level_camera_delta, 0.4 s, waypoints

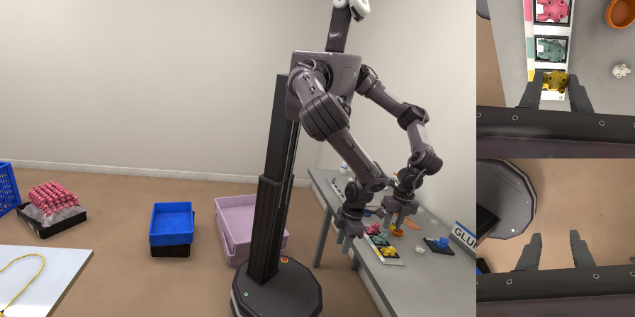R 405 589 708, -2 100 -1, 0 -1 -100, 37. L 648 584 836, -1 100 0, 100 1 -3, 33. Base. Camera 690, 3 38 92, 100 -8 0

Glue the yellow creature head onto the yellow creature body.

R500500499501501500500 L492527451500495500492 B500500500
